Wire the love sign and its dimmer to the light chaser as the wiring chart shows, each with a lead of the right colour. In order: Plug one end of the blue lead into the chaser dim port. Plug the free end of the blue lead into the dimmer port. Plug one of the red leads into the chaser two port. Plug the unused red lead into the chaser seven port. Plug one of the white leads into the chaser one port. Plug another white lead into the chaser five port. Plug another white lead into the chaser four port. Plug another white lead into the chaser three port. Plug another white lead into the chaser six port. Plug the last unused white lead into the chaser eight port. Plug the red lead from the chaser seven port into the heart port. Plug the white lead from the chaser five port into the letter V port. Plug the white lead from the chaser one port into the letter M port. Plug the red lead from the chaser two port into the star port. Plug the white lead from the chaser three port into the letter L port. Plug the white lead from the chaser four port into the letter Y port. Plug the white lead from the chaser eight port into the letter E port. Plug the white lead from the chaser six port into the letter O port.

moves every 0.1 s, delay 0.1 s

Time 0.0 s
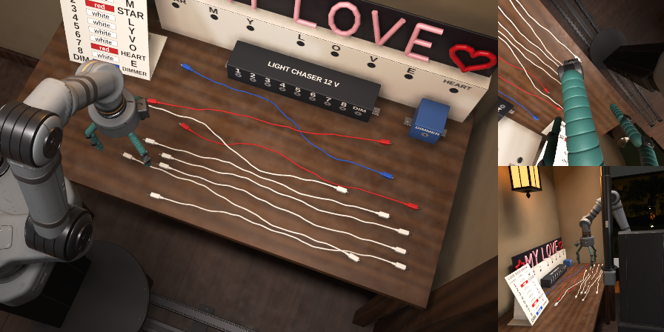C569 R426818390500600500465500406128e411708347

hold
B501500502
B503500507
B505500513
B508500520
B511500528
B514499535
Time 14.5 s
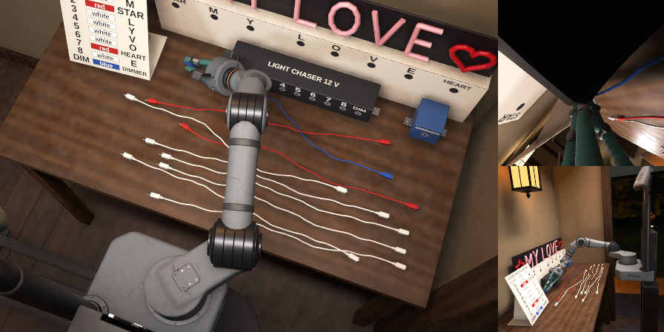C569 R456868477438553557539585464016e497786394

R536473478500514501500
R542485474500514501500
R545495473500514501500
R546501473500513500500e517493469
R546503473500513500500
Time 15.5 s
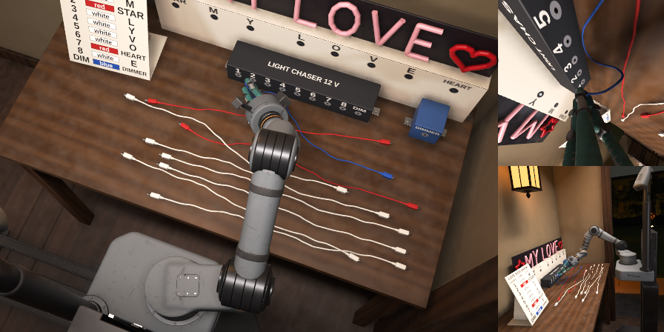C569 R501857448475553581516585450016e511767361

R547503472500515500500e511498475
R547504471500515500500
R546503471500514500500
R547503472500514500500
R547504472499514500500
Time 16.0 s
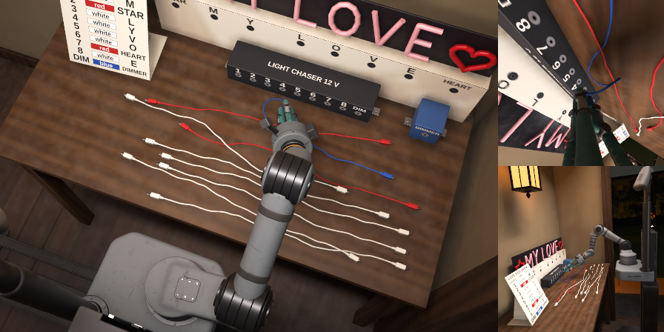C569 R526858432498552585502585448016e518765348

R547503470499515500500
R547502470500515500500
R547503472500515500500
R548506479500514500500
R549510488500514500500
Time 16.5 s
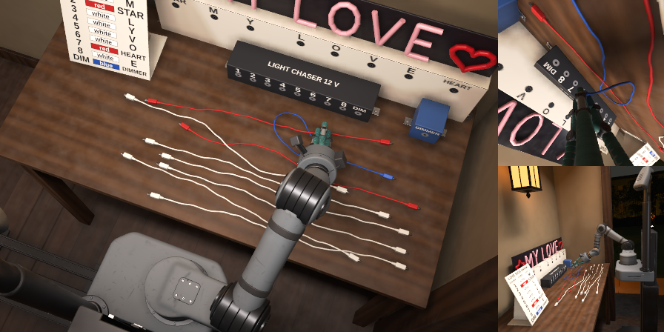C569 R551860415521553582487585449016e525765339

R540514505500511500500
R528516521500507499500e507519517
R517513526500504499500e503517518
R508509520e501512513
R503505512
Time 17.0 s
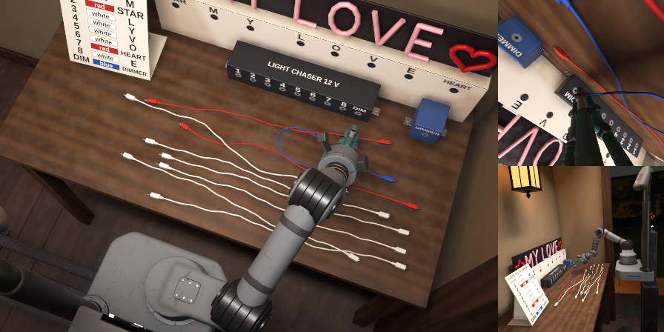C569 R570867419534553578479585452016e531774343

R500502507
R500500504
hold
hold
hold
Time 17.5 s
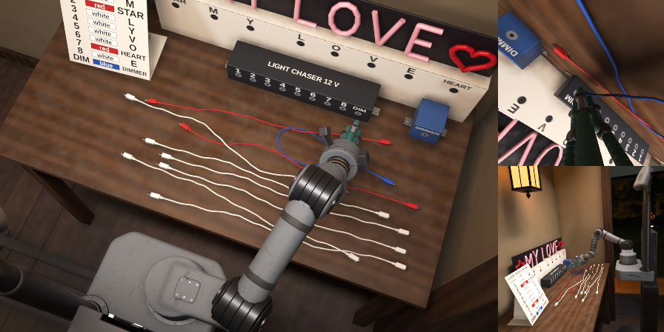C569 R571869422535553578479585452016e532776346

hold
hold
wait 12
R501501508499500501500
R502501514497500501500
R502501513
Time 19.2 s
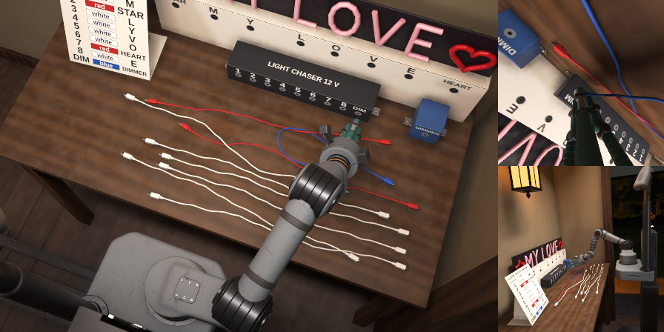C569 R571869424534554577478584451016e532776346

R502500508
R503499507
R504499508
R504500510
R505500512
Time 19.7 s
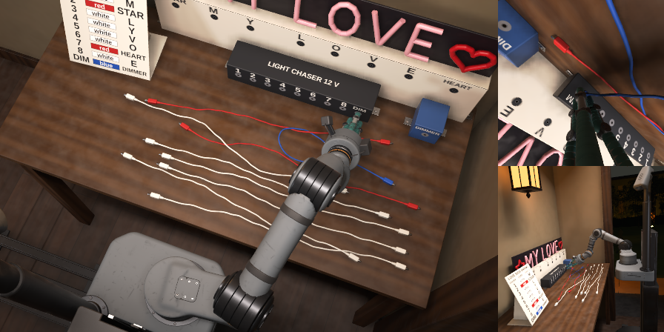C569 R573869429534555576478583449016e532776350

R505500512
R504500511
R503500509
R503500508
R501500503
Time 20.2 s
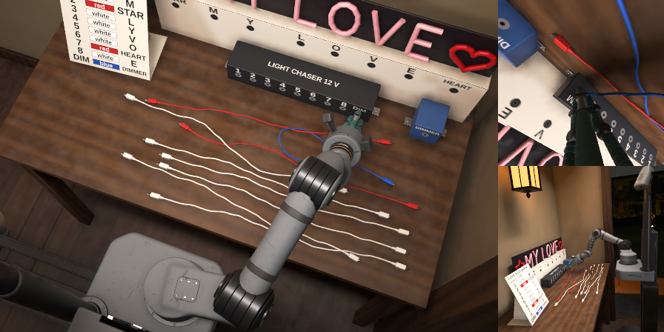C569 R573869430534556575477583448016e532776351

R499500498
hold
R499500498
hold
hold
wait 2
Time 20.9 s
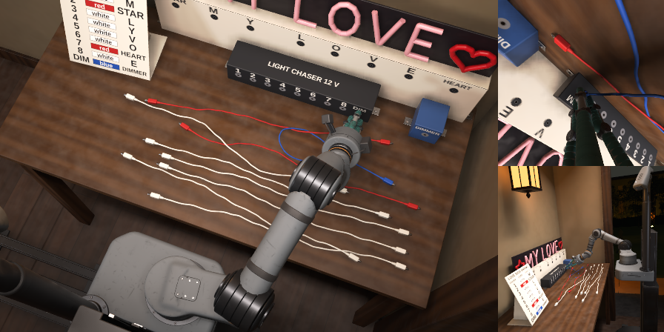C569 R573869430534555576478584450016e532777350

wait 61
R500500498500500500510
R500500499
hold
hold
hold
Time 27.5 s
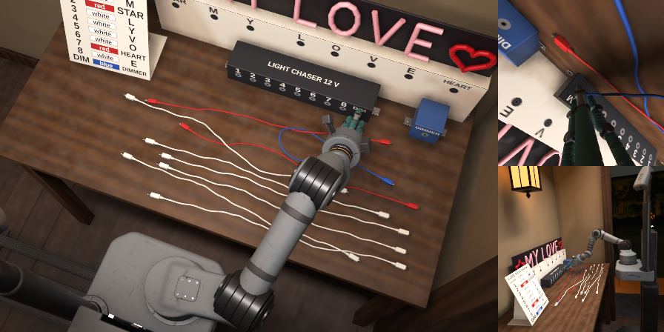C569 R573869430534555576478584450026e532777350

R499499499
R499495497
R498490494500501500500
R497483490500505500500
R495477487500509500500
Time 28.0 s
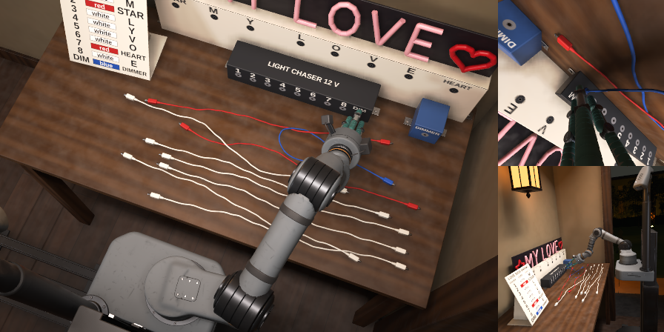C569 R573866428536555576477584450026e531775349

R495474484500513500500
R495474483500517500500
R495475482500518499500
R494475482500518499500
R495475481500519499500
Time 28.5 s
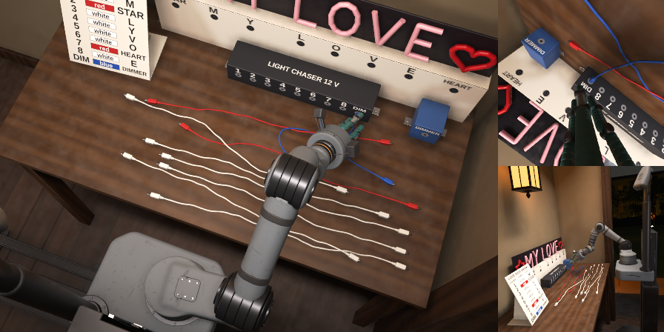C569 R570852418555554564465584458026e519762346

R495475481500519499500
R494476481500519499500
R494475481500519499500
R495475481500519499500
R498475481500519499500
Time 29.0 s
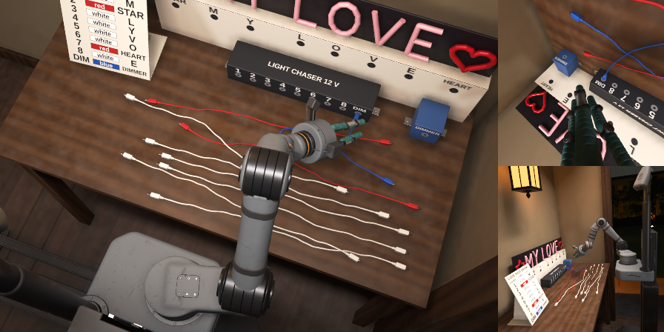C569 R567838408574553542455585473026e506750346

R504476483500519499500
R510479486500519500500
R517495492500519500500
R521511498500519499500
R518523500499519498500
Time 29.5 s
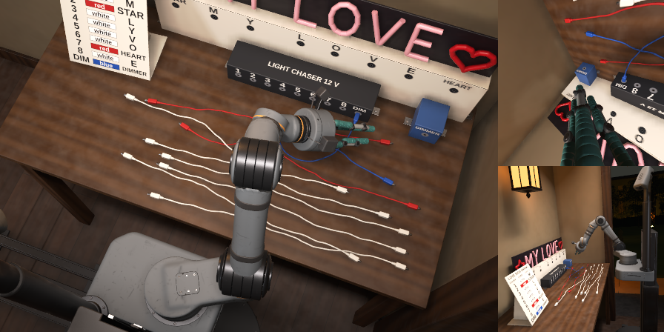C569 R571830400584553515448585490026e502746349

R512529499500518498500
R508531496501518499500
R506531495500518499500
R505532495500518499500e506535534
R504532496500518499500e506535532
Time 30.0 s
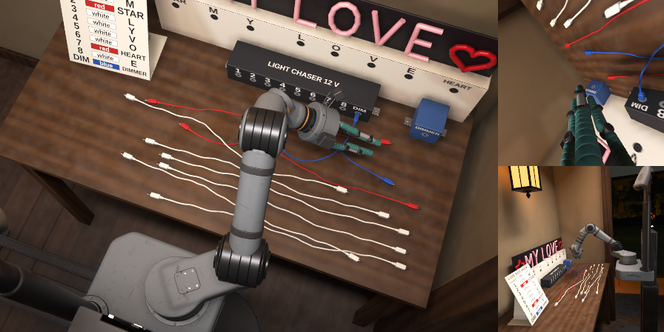C569 R577845399585551486449586507026e506760372

R505532494501518499500e508536531
R504531496501517499500
R504530496500515499500
R504528496500513500500
R503524497501509500500
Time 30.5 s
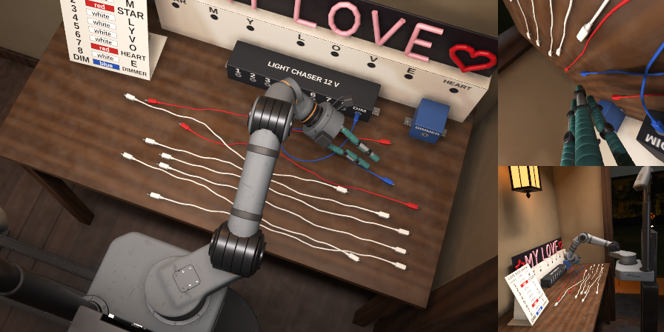C569 R579862396577550459456587523026e510780388

R503520498501504500500
R502513499
R501506500
R500502500
R500501499500500500500
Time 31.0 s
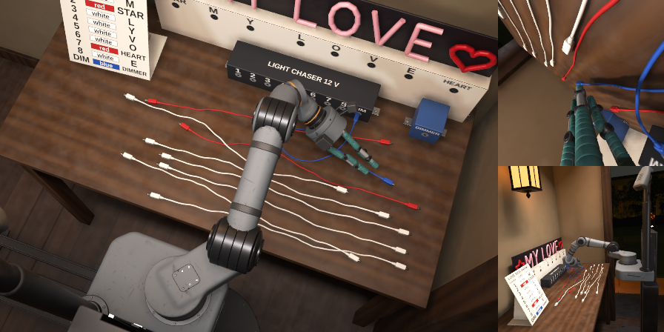C569 R580870396574550455457587526026e512789392

R500500500
hold
hold
hold
R508501495
R516503490
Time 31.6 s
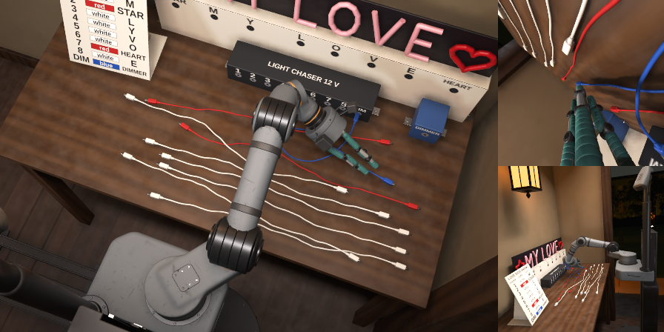C569 R580870395574550455457587526026e512789392

R522505486500501500500
R523506486
R518509489
R511510494
R506509497
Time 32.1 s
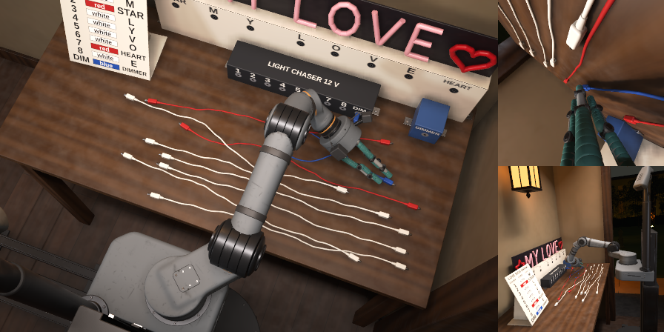C569 R590873389573550454458587526026e520792389

R503507498
hold
R500501500
hold
hold
R500501500500500500483
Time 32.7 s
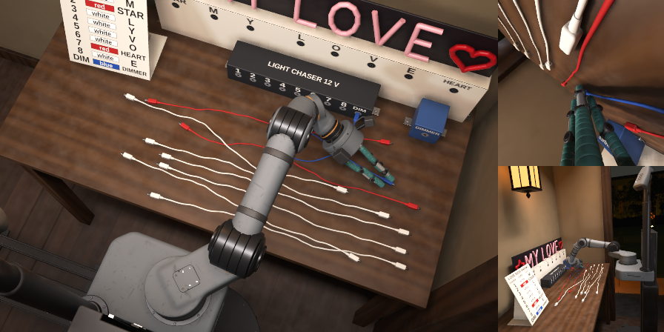C569 R592876388574550454458587526026e521794388

R499502501
hold
hold
hold
hold
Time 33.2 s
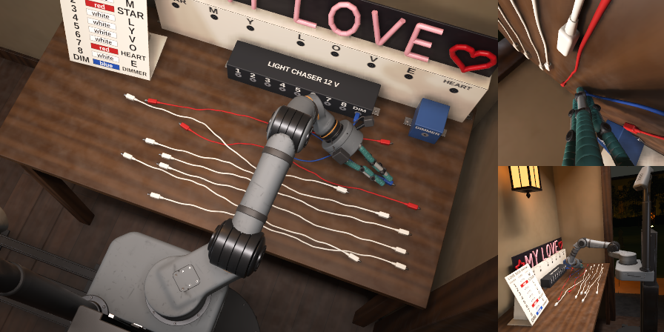C569 R592877388574550454458587526016e521794389

R501496500500499500500
R501492500500497500500
R501489500500493500500e498485488
R502488501500489500500
R503486501500485500500
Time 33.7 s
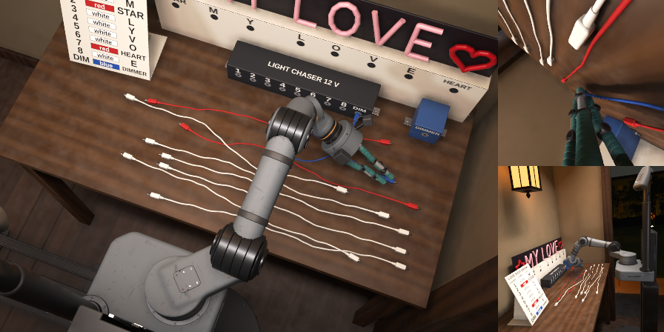C569 R592873389577550460456587523016e520791386

R504486502500483500500
R504486501500483500500
R506487501500483501500
R508488501500483501500
R509489500500483500500
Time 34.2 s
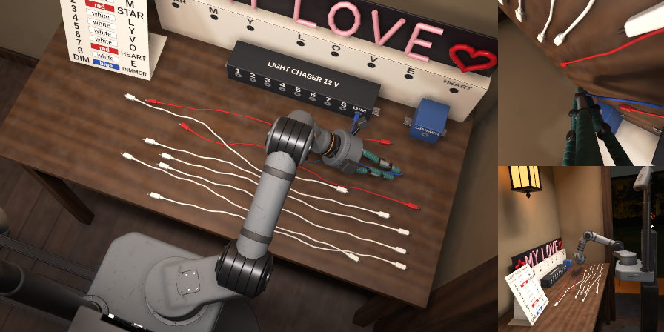C569 R595866389585550487450587508016e520778374

R511490500500482500500
R512492500500482500500
R513495499500482500500
R514497499500482500500
R515498500500482500500
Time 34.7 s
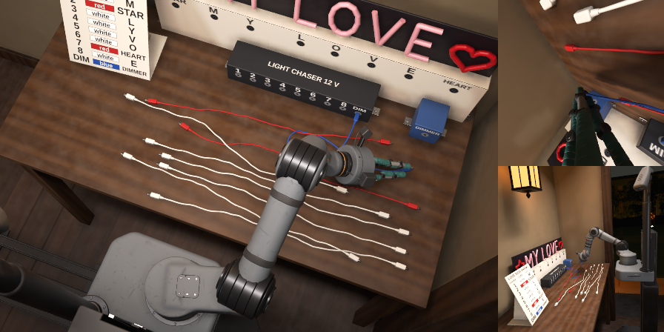C569 R601861389585550515451587491016e525772358

R515498501500482500500
R515499502500482501500
R514500503501482501500
R514502505501481500500
R513503507500481500500
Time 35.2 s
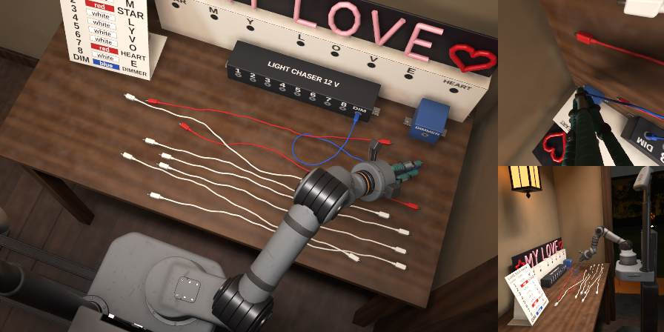C569 R608861390576550542456586475016e534771342

R512503509500481500500
R511503510501482500500
R510504510501482500500
R509504512500482500500
R507505513500482500500
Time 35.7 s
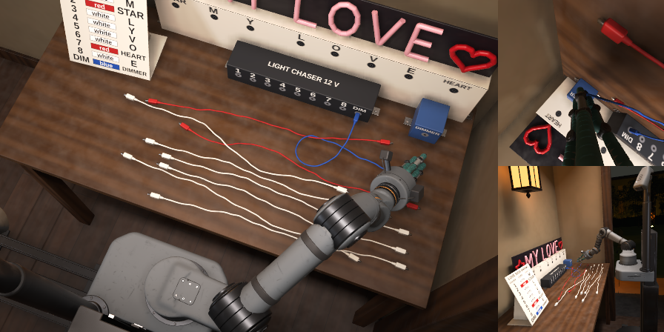C569 R613864396557551565467586462016e544776330

R506505513500482500500
R505504512501483500500
R504505512501485500500
R504505512500489500500
R504505512500493499500
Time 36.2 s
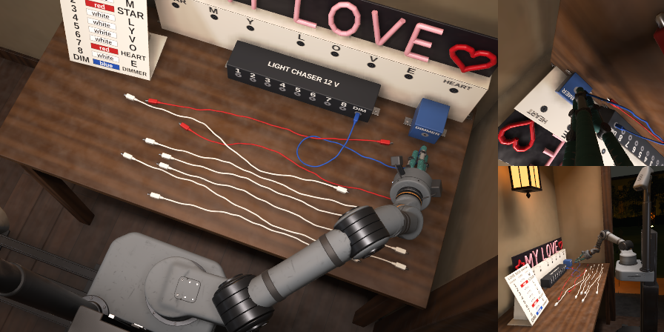C569 R615867402535551579479586454016e555784326

R503503509
R502502505
R502500502
hold
hold
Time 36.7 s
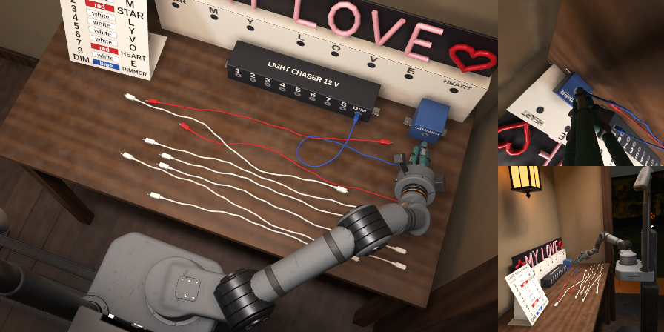C569 R617868406532550580482586453016e557788328

hold
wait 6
R501502507
R503503512499499500500
R503503512
R503500507
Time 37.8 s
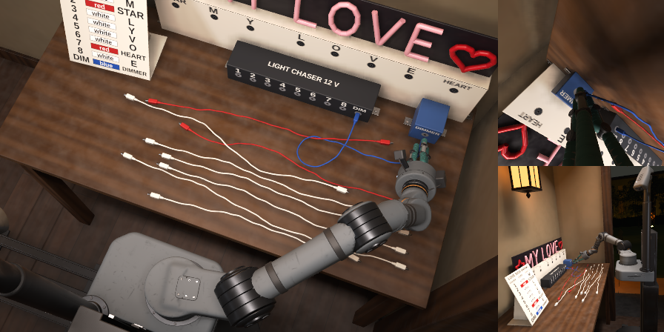C569 R617869409531551580482586452016e558789331

R503499506
R503499508
R504500511
R505500513
R504500513
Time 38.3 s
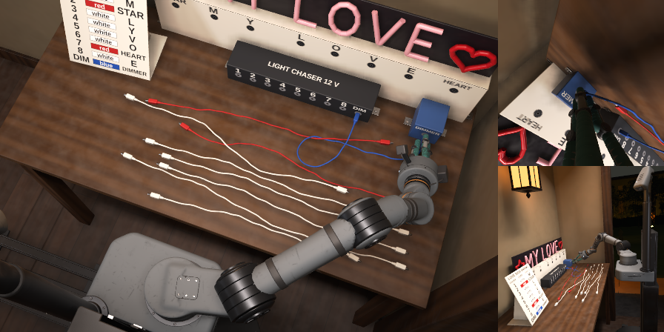C569 R618869412530552580482585451016e558791333

R504500512
hold
hold
R501500505
R499500500
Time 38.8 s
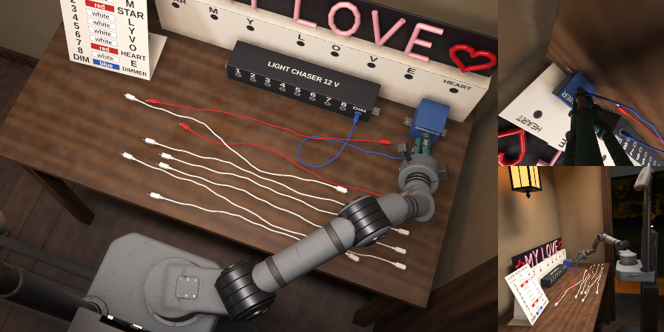C569 R619869413530552580481585451016e558791334

R499500499
hold
R499500499
hold
hold
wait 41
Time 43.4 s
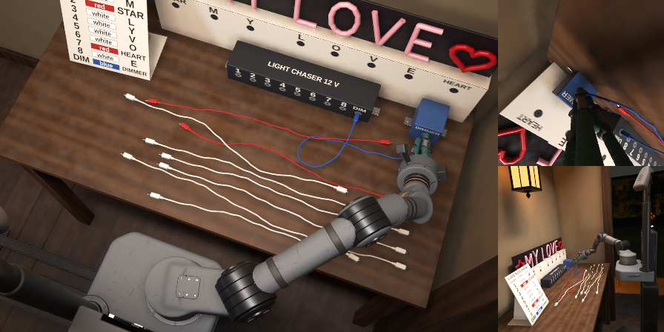C569 R619869413531551580482586452016e558791334

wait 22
R500500499500500501510
R500500500
R500500500500500500500
hold
hold
hold
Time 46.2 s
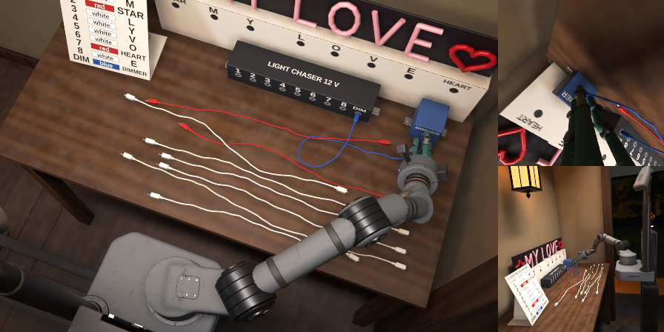C569 R619869412531551580482586452026e558791334

R499496498
R498490494500501500500
R496484486500504500500e491483487
R493480479500508500500e485474484
R491480472500513500500e479471484
